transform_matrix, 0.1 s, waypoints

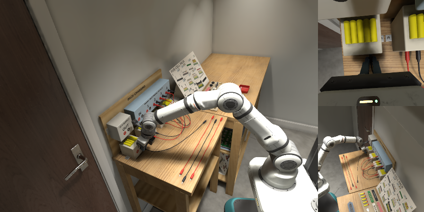R 740 -58 45, 32 -13 -94, -38 -93 0, 10. Base. Camera 454 681 821, 18 -81 -55, -98 -14 -12
matrix: 0.869 -0.378 0.318 0.740 -0.355 -0.926 -0.129 -0.058 0.343 0.000 -0.939 0.045; gripper: 0.010
base: 0.000 0.000 0.000

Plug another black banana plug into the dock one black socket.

matrix: 0.867 -0.383 0.318 0.739 -0.361 -0.924 -0.128 -0.058 0.343 -0.004 -0.939 0.045; gripper: 0.019
base: -0.001 0.000 0.000
